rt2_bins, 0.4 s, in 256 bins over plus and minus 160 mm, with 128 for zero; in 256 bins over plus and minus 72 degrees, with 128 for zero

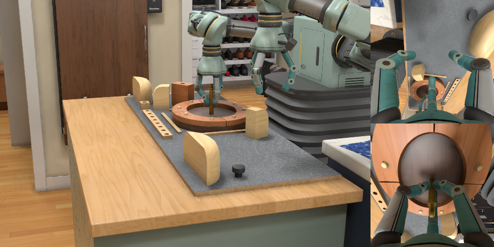R 453 2 78, -1 0 -100, -88 47 0, 8, tips 0 -12 146, 11 3 146, -9 9 146. L 423 363 202, 0 0 -100, 76 65 0, 75, tips 0 46 147, 39 -23 146, -39 -23 146. Base. Camera 974 1565 479, -26 -93 -28, -96 27 0

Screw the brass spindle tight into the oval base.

0 128 128 129 128 128 121 255 128 128 128 128 129 129 128 127 128 128 128 128 128 128 128 120 128 128 128 128 128 128 128 128 128 128 128 128
